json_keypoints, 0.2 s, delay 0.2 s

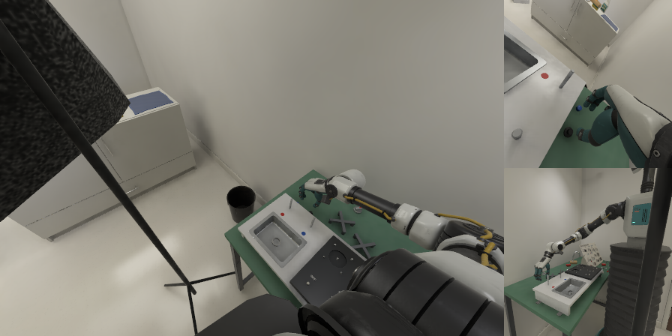R 374 -508 889, 1 0 -100, 98 22 1, 44, tips 15 18 124, 24 76 126, 6 77 125, -10 40 66, -22 39 59. Base. Head -30 44. Camera 60 -48 1568, 62 -36 -70, -50 -87 0
{"arm": {"points": [373.0, -507.7, 1009.0, 342.5, -514.4, 888.8, 404.8, -500.6, 889.2], "thumb": [15.3, 17.6, 124.4], "index": [23.6, 76.2, 125.5], "middle": [6.0, 76.6, 125.2], "ring": [-9.9, 40.1, 65.8], "little": [-21.6, 39.2, 59.3]}, "base": [0.0, 0.0, 0.000], "head": [-0.525, 0.767]}

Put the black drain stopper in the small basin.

{"arm": {"points": [354.2, -517.9, 987.6, 323.6, -524.3, 867.5, 385.8, -510.5, 867.8], "thumb": [15.4, 17.6, 124.4], "index": [23.5, 76.2, 125.5], "middle": [6.0, 77.0, 125.4], "ring": [-9.9, 40.2, 65.7], "little": [-21.4, 39.2, 59.1]}, "base": [-0.1, 0.1, 0.000], "head": [-0.523, 0.767]}
